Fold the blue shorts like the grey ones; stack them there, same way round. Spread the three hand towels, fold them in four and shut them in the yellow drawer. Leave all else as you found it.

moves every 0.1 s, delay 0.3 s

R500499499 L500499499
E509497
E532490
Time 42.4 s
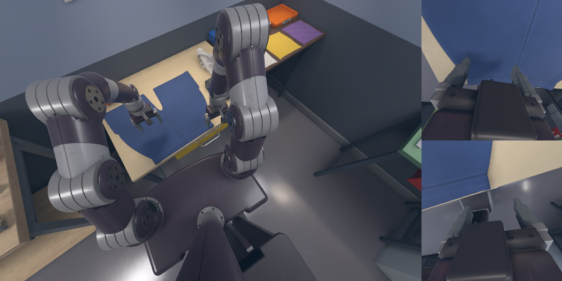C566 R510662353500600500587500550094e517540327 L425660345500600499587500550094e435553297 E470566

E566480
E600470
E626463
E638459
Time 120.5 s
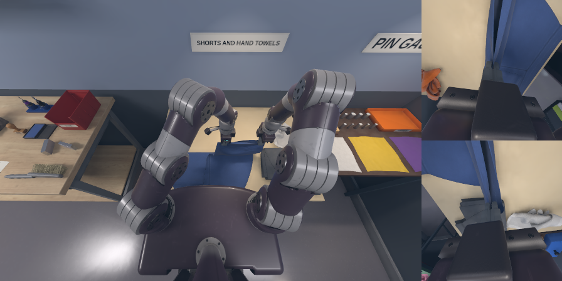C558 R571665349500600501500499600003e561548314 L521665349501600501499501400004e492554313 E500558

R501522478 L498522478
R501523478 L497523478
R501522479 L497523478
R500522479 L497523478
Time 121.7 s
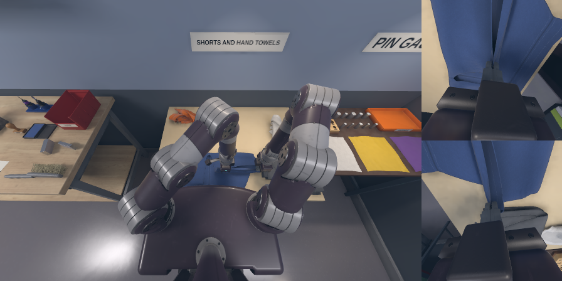C558 R571692323499600500500500600003e570564322 L521691323500600501500501400004e507566311 E500558

R500502496
hold
hold
hold
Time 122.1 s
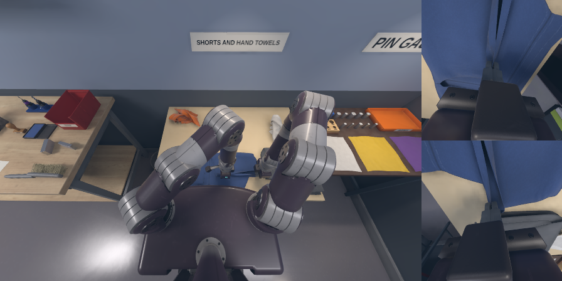C558 R570697318499600500500500600003e573570324 L520697318500600501500501400004e511571310 E500558

R500500497500501499540 L498500496500500500540
R500500495500501499540 L498500495500500500540
R500500495500500500540 L499500496500500500531
R499500498500500500514
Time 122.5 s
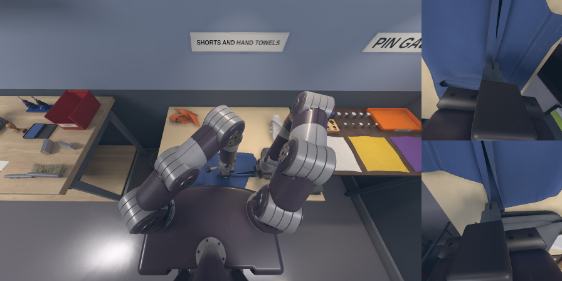C558 R571697317500600500500500600003e573571324 L520698318501600501500501400005e511571310 E500558

R499499499
R499499499
hold
hold
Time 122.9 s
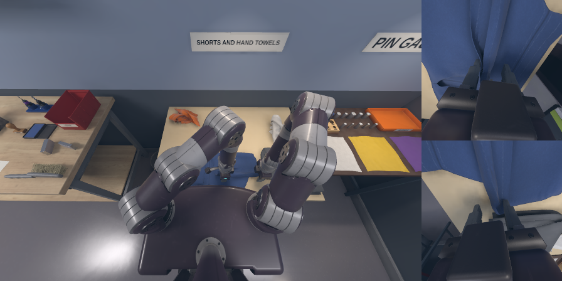C558 R571698317500600500500500600050e574571324 L520698316500600501500501400050e511571309 E500558

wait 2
R499488498 L499488498
R499476496500502500500 L499476497500501500500
R499469496500504500500 L498468497500502500500
R499469496500506500500 L497467498499503500500
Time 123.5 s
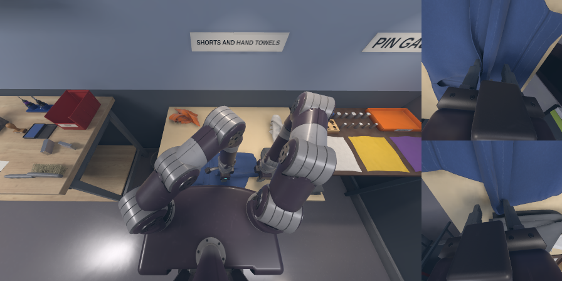C558 R571697316500600500500500600050e574571324 L520698316500600501500501400050e511571309 E500558

R501474500500509500500 L492471505499505501500
R503481503499511500500 L487475513500507501500
R505486507499512500500 L480478523500508500500
R507488509500512500500 L474480529500509500500
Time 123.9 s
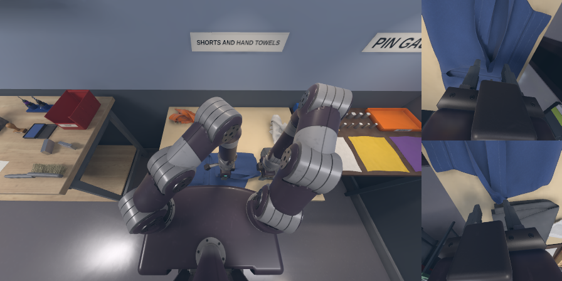C558 R571685316500600501507499600050e571559318 L520685316500600500496500400050e506561306 E500558

R509489510500513500500 L467483533500509501500
R510490510500513500500 L463484536500509501500
R512491511500512500500 L461486538501509501500
R512492510500512500500 L460489537501509501500
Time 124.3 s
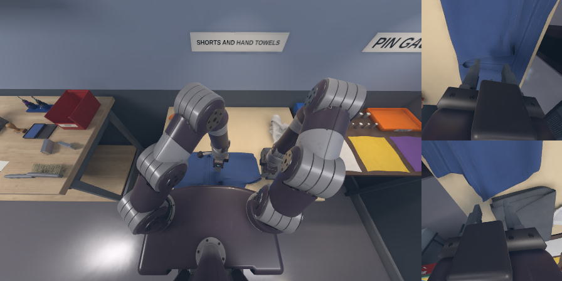C558 R574680318500600500524500597050e571553313 L511676326501600500484500401050e496553308 E500558

R512492510500513499500 L459492534501509501500
R512492508500513499500 L460495530501509501500
R513493507500513500500 L461498526501510501500
R514493507500515500500 L461499523501510501500
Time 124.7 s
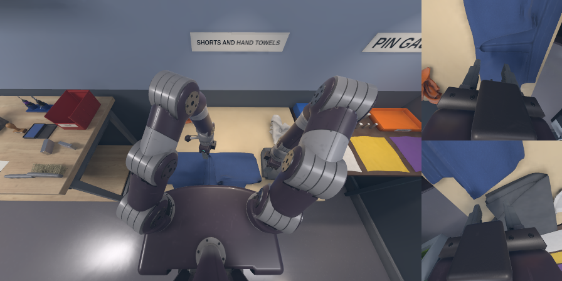C558 R579676323500600500542500591050e572551311 L495671342500600500471500404050e483550315 E500558

R515493505500516500500 L461500520500510501500
R516493505500516499500 L461500520500511501500
R517493504500516499500 L460500519501511501500
R518493505500516500500 L458500519501511501500
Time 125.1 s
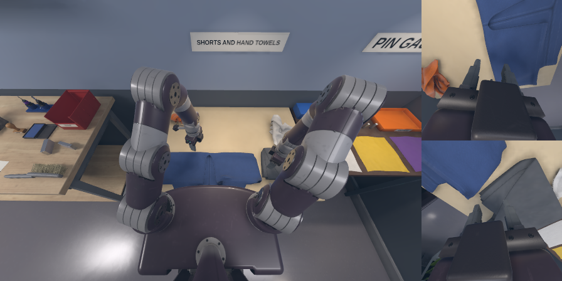C558 R585674326500600499560501580050e574549309 L480670352500600500458500409050e472550320 E500558

R520494504500516500500 L457500518501510501500
R520495503500515500500 L458500516501510501500
R516496502500512500500 L464500512501509501500
R513497501500509499500 L472500508500507501500
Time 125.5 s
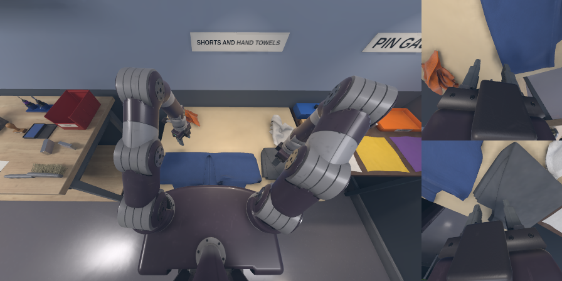C558 R593671329500600499577501564050e577549308 L463670360500600499444500417050e461552324 E500558

R507498500500505499500 L484500504
L494500501
R500499499
L499499499
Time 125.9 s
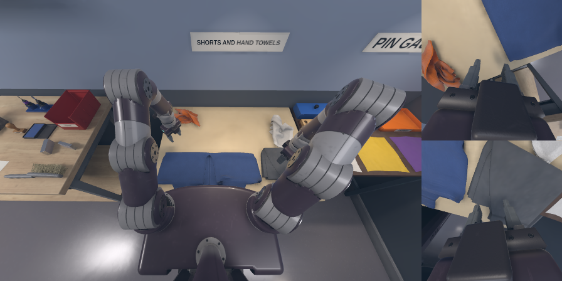C558 R599670330500600499586500551050e581549307 L450670365500600500435500424050e452554326 E500558

B499500500
B491500500
B478500499
B470500498
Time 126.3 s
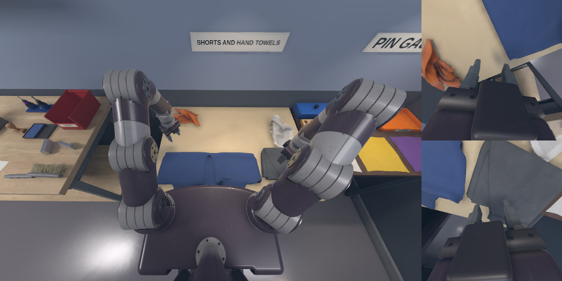C558 R599670330500600499587500550050e581549306 L449670365500600500435500424050e451555326 E500558

B474500498
B486500499
R499501505500500500500
hold
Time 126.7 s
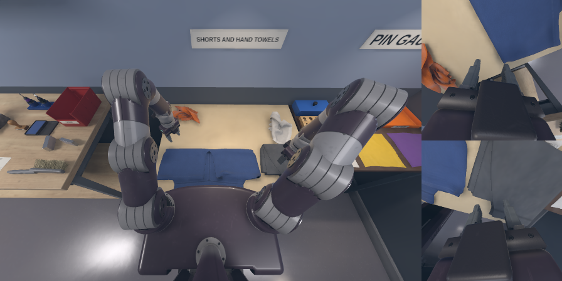C558 R599670329500600499586500550050e581549307 L449670365500600500435500424050e451554327 E500558

hold
L500499498
hold
R500498496
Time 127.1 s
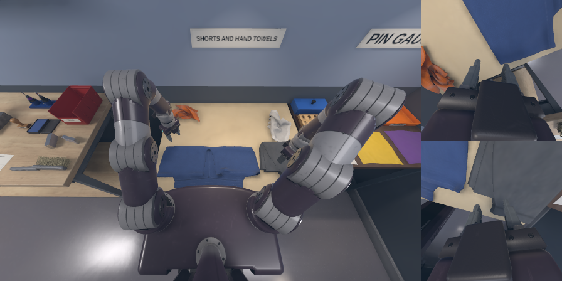C558 R599670330500600499586500550050e581549306 L449670365500600500435499424050e452555325 E500558

hold
hold
hold
hold
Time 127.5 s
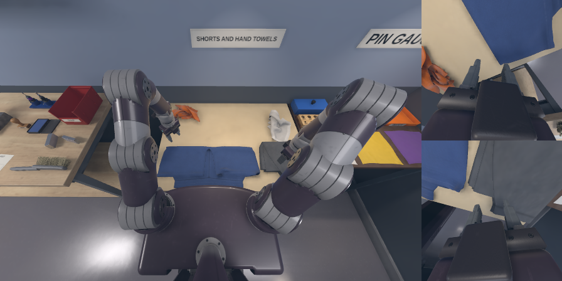C558 R599670330500600500587500550050e581549307 L450670366500600500435500424050e452555327 E500558

hold
hold
hold
R498499503500501500500 L505500498500496500500
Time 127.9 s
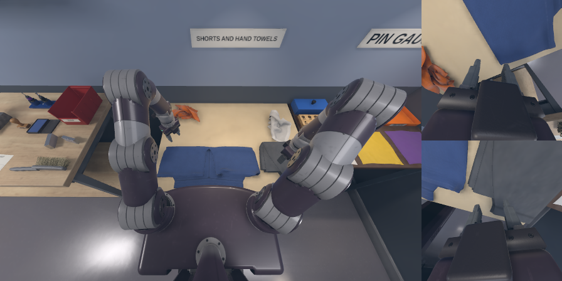C558 R599670330500600500587500550050e581549306 L450670365500600500435500424050e452555326 E500558

R497500506500502500500 L510500495500492500500
R496500510500503500500 L516500492500487500500
R495500512500504500500 L521500490500484500500
R494500513501504500500 L523500489500483499500
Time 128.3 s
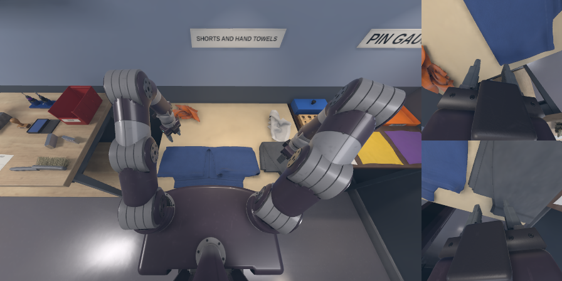C558 R599670331500600500587500549050e581549307 L451670365500600500438500421050e452555326 E500558

R494501513501504500500 L523501489500482499500
R493501513500504500500 L523502489500482499500
R493501512500504500500 L523501489500483499500
R493501512500503500500 L523501489500483500500
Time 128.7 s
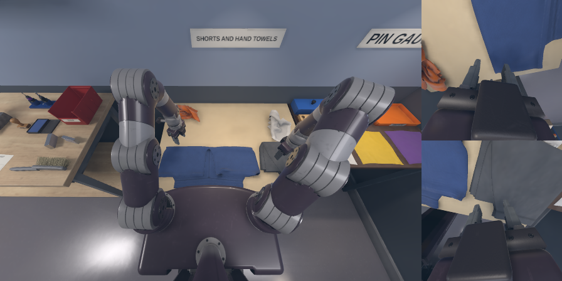C558 R597671336500600500590500544050e579551309 L460670361500600500458500409050e457553325 E500558

R493502511501504500500 L523502489500482500500
R492502511501504500500 L524503488500482499500
R492502511501504500500 L524503488500482499500
R491502510500504500500 L524502488500482499500
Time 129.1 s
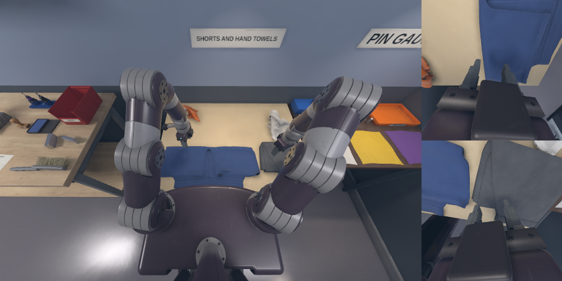C558 R595671342500600499592500540050e578552313 L469671357499600500482500402050e463553324 E500558

R491502509500504500500 L524502489500483499500
R491502509501504500500 L524502488500483499500
R492502508501504500500 L524503488500482499500
R491503507500504500500 L524503488500482499500
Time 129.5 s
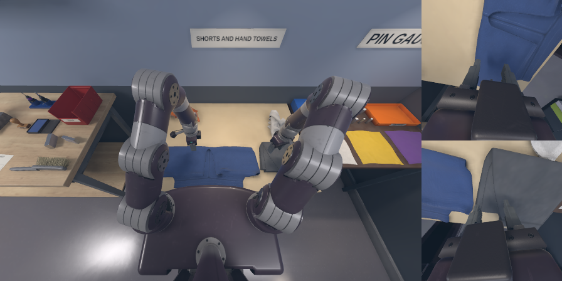C558 R591673346500600499594500534050e576554316 L480673352500600500509500400050e470553322 E500558

R490502506500504500500 L524503488500483499500
R490502506500504500500 L525503488500483499500
R490503505500504500500 L525503488501482499500
R490503505501504500500 L525503487501482499500
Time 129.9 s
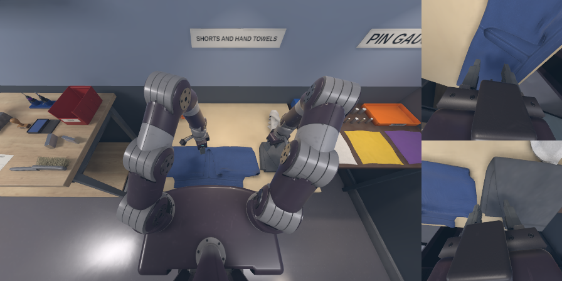C558 R588674350500600500596500528050e574556319 L490674348500600500534500406050e477553320 E500558

R490503504501505500500 L525503487501482498500
R489502504500505500500 L525503487502483498500
R488503505500505500500 L525503486502483498500
R488503505500505500500 L525504486501483498500
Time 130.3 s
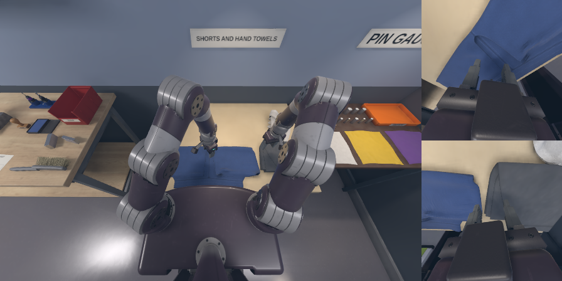C558 R584676353500600500598500522050e571557321 L501676343500600502556501417050e485555318 E500558

R488504504500505501500 L526504486501482498500
R488504504501504501500 L526505486502482498500
R488505503501504500500 L527505486502482498500
R488506503500505500500 L527506487501482498500
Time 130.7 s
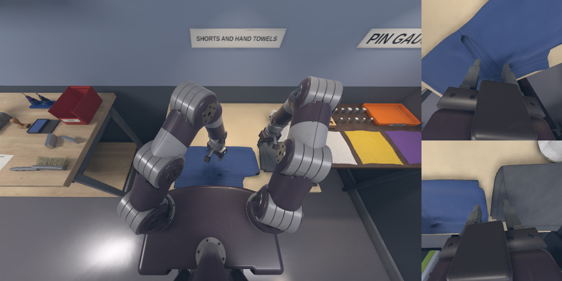C558 R580678355500600500599500514050e569559323 L512678338501600504575502434050e493556314 E500558

R487507503500505500500 L527507487501482499500
R486507503500505500500 L527508487502483499500
R486508503500505500500 L528508487502483498500
R487509503500504500500 L529510488502483498500
